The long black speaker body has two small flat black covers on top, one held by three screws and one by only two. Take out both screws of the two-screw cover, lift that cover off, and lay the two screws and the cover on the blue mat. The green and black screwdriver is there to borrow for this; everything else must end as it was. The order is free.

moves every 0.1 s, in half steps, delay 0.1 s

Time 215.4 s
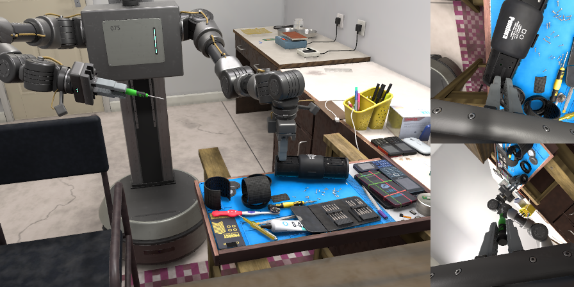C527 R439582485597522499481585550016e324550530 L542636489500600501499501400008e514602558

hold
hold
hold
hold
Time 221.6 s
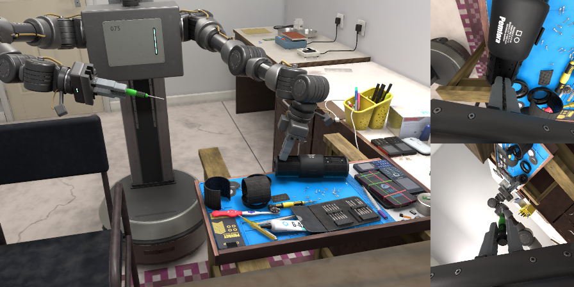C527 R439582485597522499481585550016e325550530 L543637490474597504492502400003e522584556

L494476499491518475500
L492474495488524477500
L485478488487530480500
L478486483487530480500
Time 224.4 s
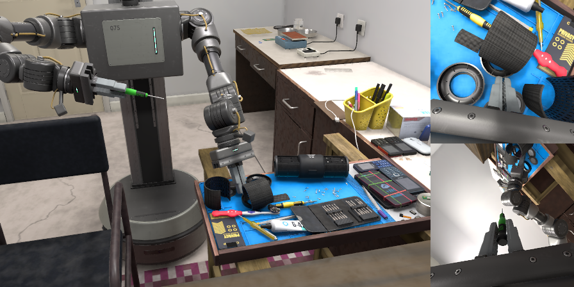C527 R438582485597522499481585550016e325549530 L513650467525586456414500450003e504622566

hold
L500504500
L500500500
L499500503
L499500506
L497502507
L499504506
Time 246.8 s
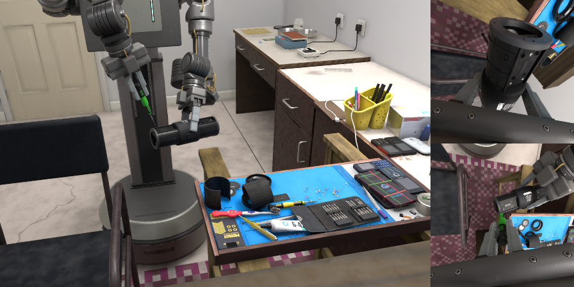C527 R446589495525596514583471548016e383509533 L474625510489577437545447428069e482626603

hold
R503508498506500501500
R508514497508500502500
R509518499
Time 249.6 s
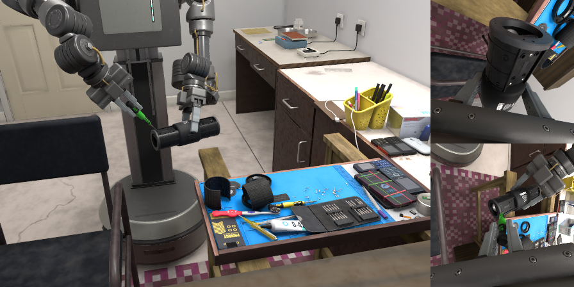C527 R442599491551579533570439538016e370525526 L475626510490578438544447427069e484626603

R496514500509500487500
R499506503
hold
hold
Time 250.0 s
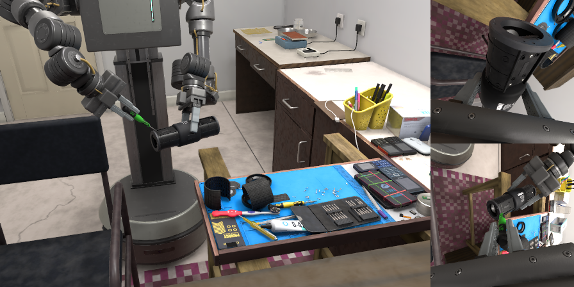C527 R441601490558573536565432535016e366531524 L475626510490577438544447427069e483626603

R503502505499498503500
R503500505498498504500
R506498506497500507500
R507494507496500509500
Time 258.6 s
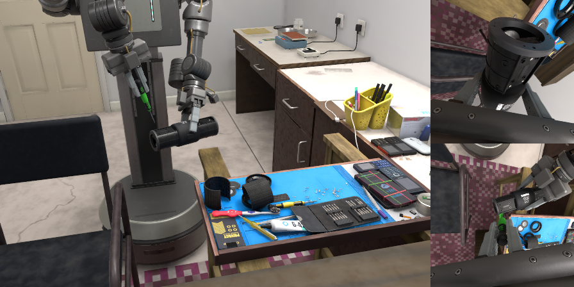C527 R447587495523596515581472551016e386508534 L474626510487574434546445430069e471626605

hold
hold
R500500500
R500502500
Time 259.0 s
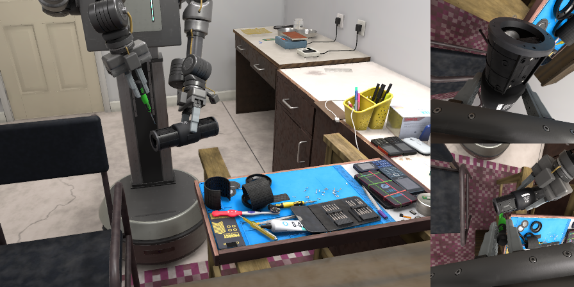C527 R447588495523596515581472551016e386508534 L474626510487574434546445430069e471626606

R500510496503500498500 L500498500
R499520491506500494500
R501524490
R503522493
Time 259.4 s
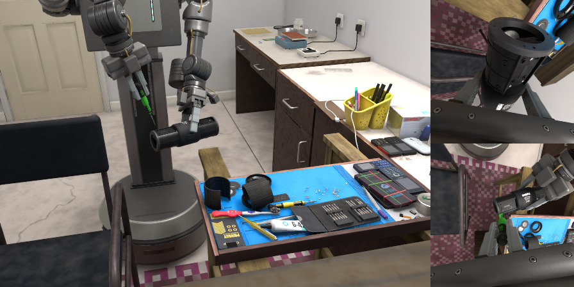C527 R447590494525595517581470550016e386510533 L474626510487574434546445430069e471626605

R504518500
R504514502500500500500
hold
hold
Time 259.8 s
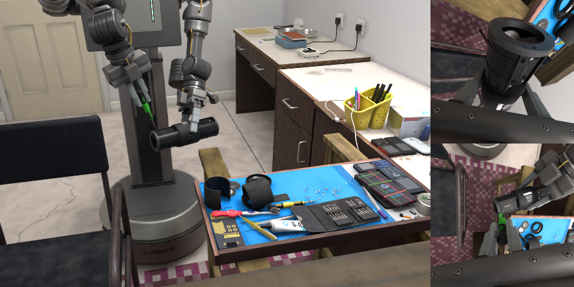C527 R447594493526595518581469550016e387514533 L474626510487574434546445430069e471626605

hold
hold
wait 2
R499500503
R499504503
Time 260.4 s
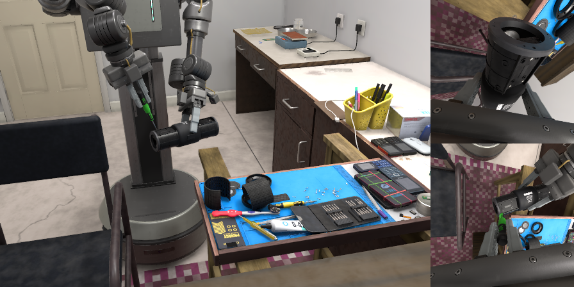C527 R447594493526595518581469550016e387514533 L474626510487574434546445430069e471626605

R502506503
R504506502
R504504502
R501504502502500499500
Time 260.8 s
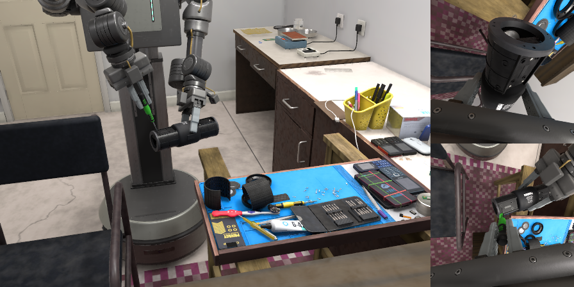C527 R448595494526595518581469550016e387514533 L474626510487574434546445430069e471626605

R494508499505500492500
R490512495511500484500
R486514493514500477500
R483516492516500473500
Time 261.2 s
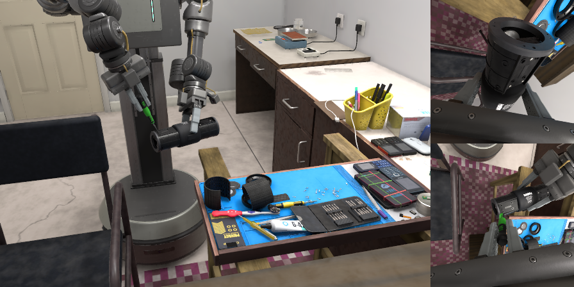C527 R447597493532592522578461548016e384517531 L474626510487574434545445430069e472626605

R486514493514500477500
R488512496511500481500
R492510498509500485500
R494510499509500485500
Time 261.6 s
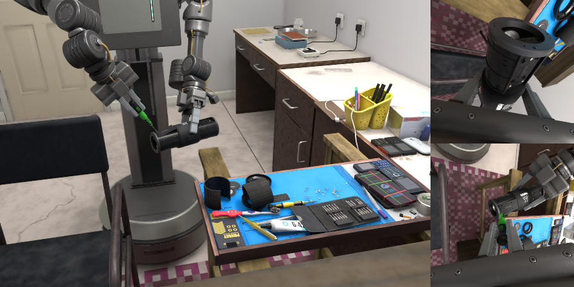C527 R444599491545584530571446544016e375523527 L474626510488574434545445429069e473626605

R493510497510500486500
R491512496510500486500
R492512498510500486500
R492512498509500487500
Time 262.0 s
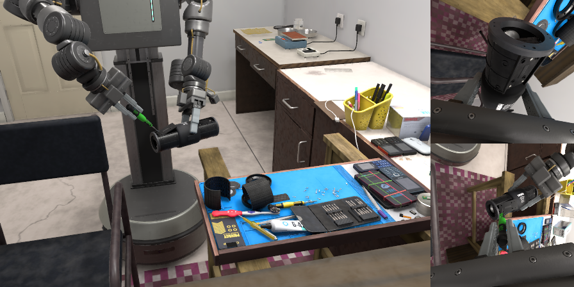C527 R443600490554576536565435540016e371529525 L474626509488574434545445429069e473626605

R493512497507500486500
R494514499509500485500
R494514499509500487500
R494512499508500490500
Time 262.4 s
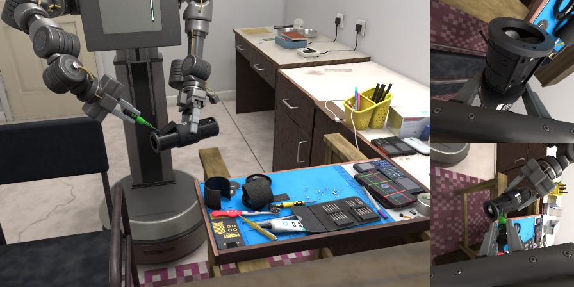C527 R441602490562567540557426535016e367535524 L474626510488574434545445429069e473626605

R497508499506500494500
hold
hold
hold
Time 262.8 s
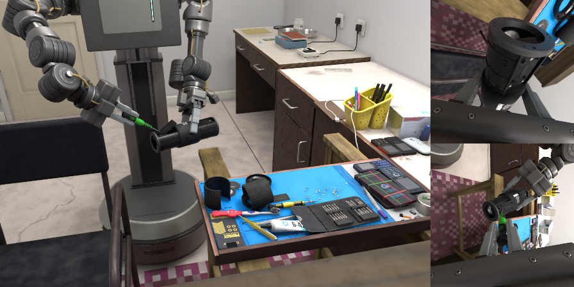C527 R441603489565563542554422532016e367539524 L474626510488574434545445430069e473626605

R500502504498500504500
R502502503
R503500505498500504500
R506500506497500507500
R506498506495500508500
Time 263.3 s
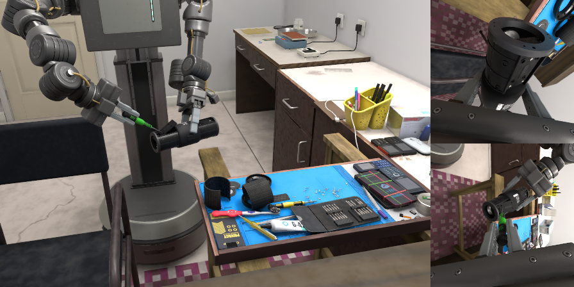C527 R441603489565564542554423533016e366539524 L474626510488574434545445430069e472626605

R506498506495500508500
R506498506497500507500
R506498506497500507500
R506498506495500508500
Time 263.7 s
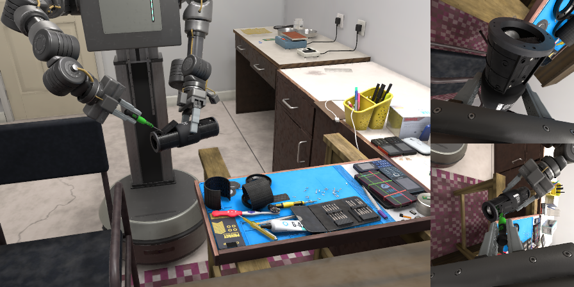C527 R442602490562567540557426535016e367536524 L474626510488574434545445430069e472626605

R506496506495500508500
R506496506495500508500
R505496504495500508500
R505496504495500508500
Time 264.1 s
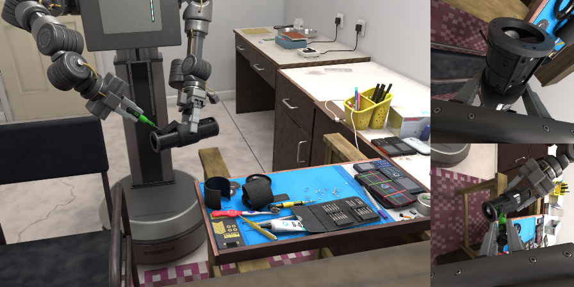C527 R443601491560570539560429536016e368534524 L474626510487574434545445430069e472626605

R505496504494500509500
R505494504494500509500
R505494504495500508500
R505494504495500508500
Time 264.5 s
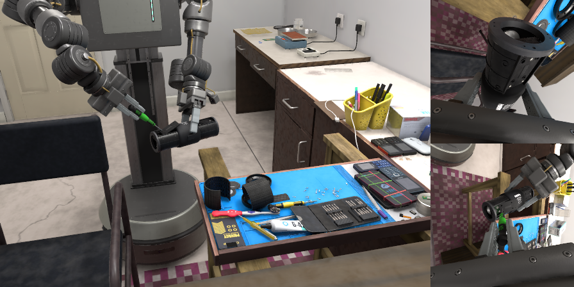C527 R444601491556575536564433539016e369531525 L474626509487574434545445430069e472626605

R505496504495500508500
R505494504495500508500
R505494504495500508500
R505494504495498508500
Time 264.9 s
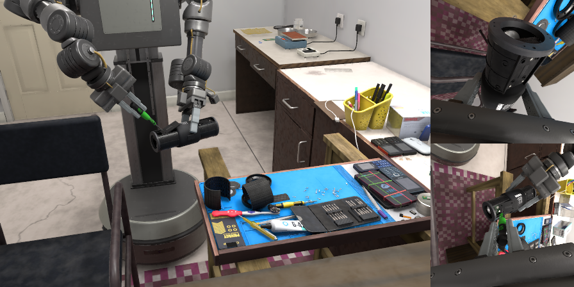C527 R445600492552578534567438541016e371528525 L474626509487574434545445430069e472626605

R505494504495498508500
R504492502495500508500
R502492503495500508500
R502492503497500507500
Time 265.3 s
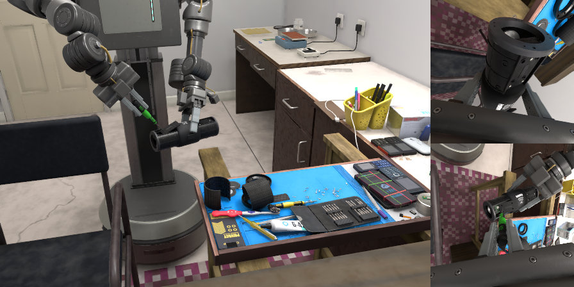C527 R446598493548582532570443543016e374525526 L474626509487574434546445430069e471626605

R503492505497500507500
R504492502496500505500
R504490502496500505500
R502492503496500505500
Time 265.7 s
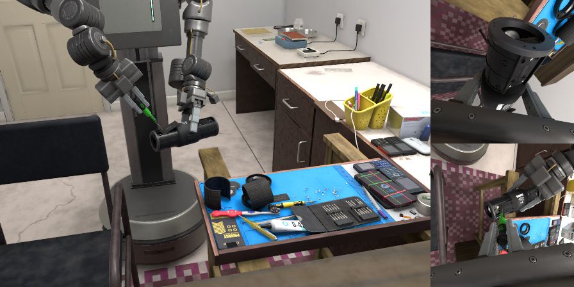C527 R447597493544585530572447544016e376522527 L474626510487574434546445430069e471626605

R502492503497500507500
R504492502495500508500
R504490502494500506500
R504490502494500506500
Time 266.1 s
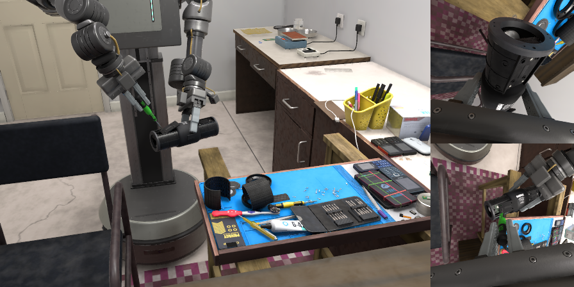C527 R447596493541587527574451545016e378520528 L474626510487574434546445430069e471626605

R502488503497500507500
R501482502496500509500
R501472502493500512500
R500464500490500514500
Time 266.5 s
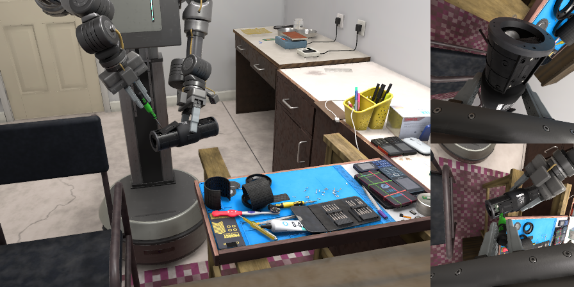C527 R448593494536590525577456547016e381517530 L474626509487574434546445430069e471626605

R498462501489498516500
R498468501493498514500
R500476500494500509500
R500488500498500504500
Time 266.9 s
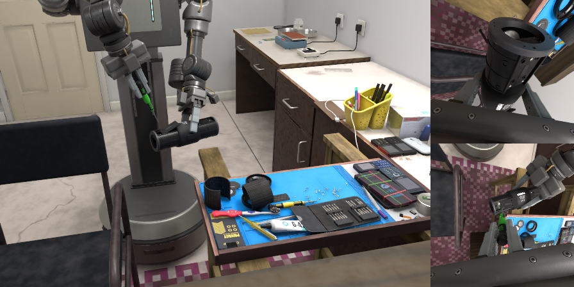C527 R448587494527594519580467550016e386510534 L474626510487574434546445430069e471626605

hold
hold
hold
hold
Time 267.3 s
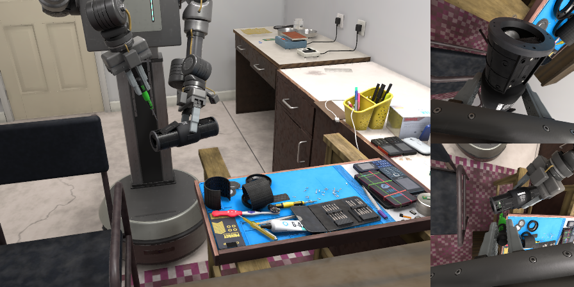C527 R448585494526595518580469550016e388509535 L474626510487574434546445430069e471626605

Le514502496
hold
Le520498490
R500496500499502498500 L503496501
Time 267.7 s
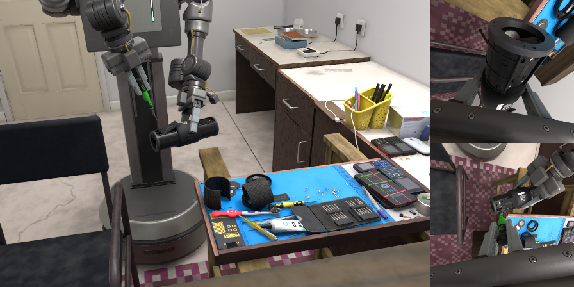C527 R448585494526595518580469550016e388509535 L474626510487574434546445430069e473626605

R499492498500502493500 L511494498
R498484497499504484500 L523492495498500501500
R497472495500504474500 L537486491498500504500e489488479
R492462491497508466500 L552484488498498504500e496484467
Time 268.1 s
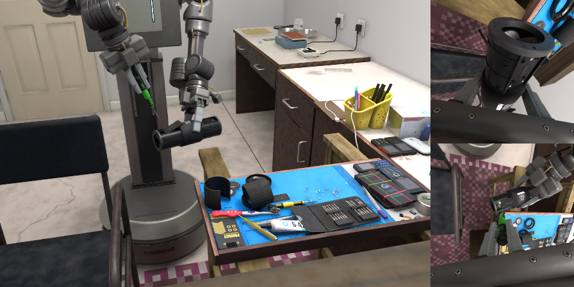C527 R448583493532593517579463549016e383508533 L477625509486573433546445430069e473626603

R491458489499508461500 L569478485496500505500e501478457
R491456489497508459500 L584476482496502505500e498472449
R491454489498508456500 L592476481494504506500e503468441
R489452490498510456500 L599478480494508506500e510462437
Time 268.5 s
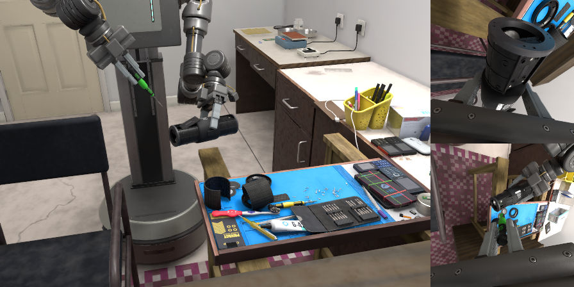C527 R446575491556582514570445546016e363510528 L491621506483571432547445431069e472621595

R486454490498510456500 L599478480496512505500e523458433
R485454488497508459500 L599478480498516504500e545454433
R485454488497508459500 L601480480496518505500e557448433
R486454490497508459500 L603480479496520505500e556442431
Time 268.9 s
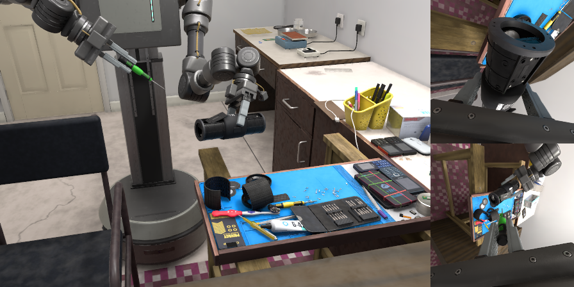C527 R444566488578562508554427543016e342517526 L511617502474569432543445428069e476613582

R485454491499510458500 L601480480498522504500e555436434
R482454490499508458500 L600482481498522504500e561432440
R482454490497508459500 L598484482498522501500e571430448
R485458491496508464500 L600486481498522501500e582428457
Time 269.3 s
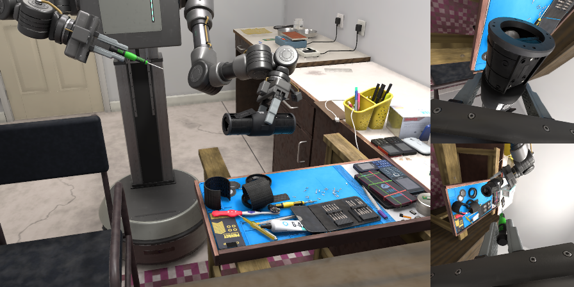C527 R441557486592538502534415541016e328528527 L531615498461566436533445423069e488601569

R491468494497506473500 L598488482500520500500e589430469
R493480497498502482500 L597488485499520498500e601430480
R497492499 L593490486499520498500e610430494
R498496501501500497500 L587490484499518498500e616428507
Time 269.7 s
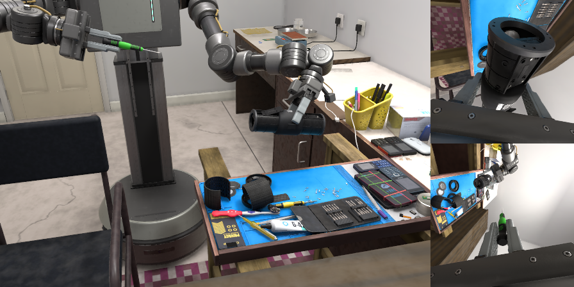C527 R439552485597523499521411541016e321536529 L549613494452566443520445419069e506587562

L575492488499514498500e610430515
L560492493499510498500
R498500501 L541496497501508497500
L525496498
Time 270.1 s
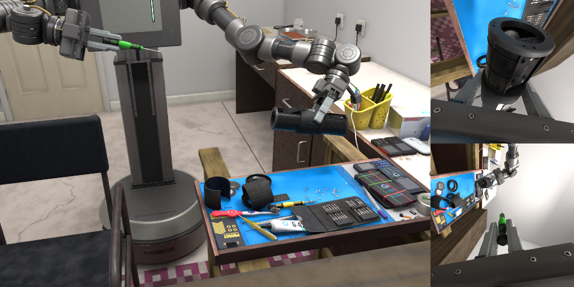C527 R439551485597522499521411541016e321536529 L563611492446566447511444418069e527573565

L512498500
R498500501 L506498501
hold
hold
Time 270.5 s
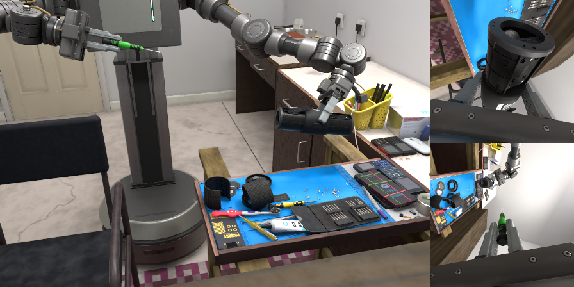C527 R439552485597522499521411541016e321536529 L565611491446567449510444417069e533568567

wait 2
R498502501 L498500501
R498510501e500508500 L498508501e504508500
R498524501e500522500 L498524501e504524500
R500540500e500538500 L501538502e506536501
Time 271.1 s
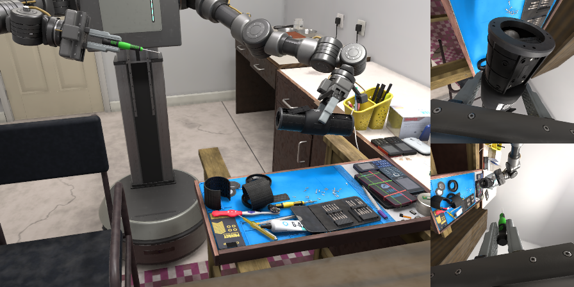C527 R439552485597522499521411541016e321537529 L565612491447567449510444417069e533569567

R500552500e500548500 L500550500e507544503
R500550500e500548500 L500548500e508542505
R499538503e500538500 L498538501e504538500
R499534503e500536500 L499532503498500501500e502536499
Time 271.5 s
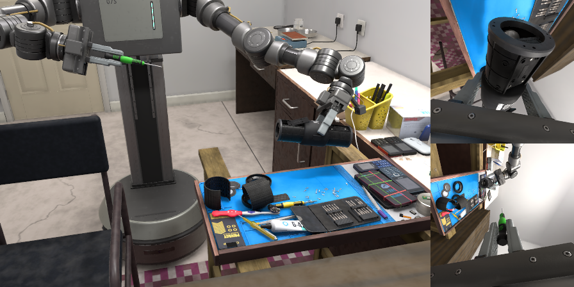C527 R439562485597522499521411541016e321545529 L565622491446567449510445417069e534576568

R499536503e500536500 L499532503e502536499
R498538501e500538500 L498534501e502538499
R498534501e500536500 L500534500e502536499
R498534501e500538500 L500534500e502538499
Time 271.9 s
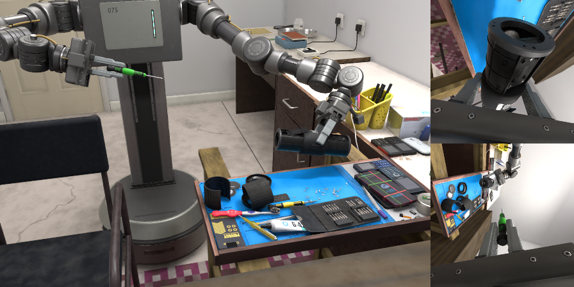C527 R439569485597522499521411541016e321552529 L565629491446566448510444418069e534584568

R498540501e500542500 L499538503e502542499
R498540501e500542500 L498538501e500542500
R500538500e500540500 L498536501e500538500
R500532500e500534500 L500530500e502534499
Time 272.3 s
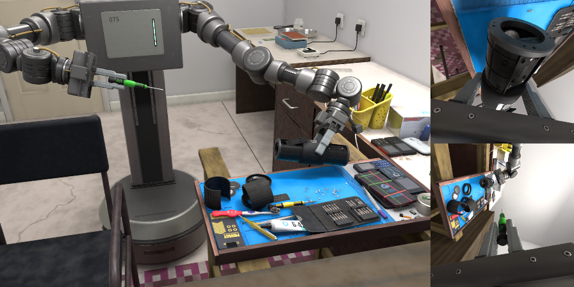C527 R439577485597522499521411541016e321560529 L565637491446567448510444418069e534592568

R499522503e500528500 L501520502e498534497
Le500520496
R498500501
L498494501
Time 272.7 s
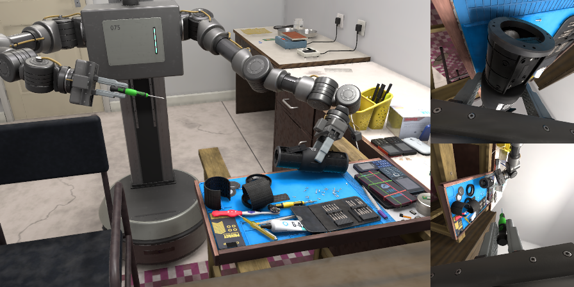C527 R439582485597522499521411541016e321566529 L565642491446567448510444418069e533598567

hold
hold
L498502501501500497500
L498504501501500494500
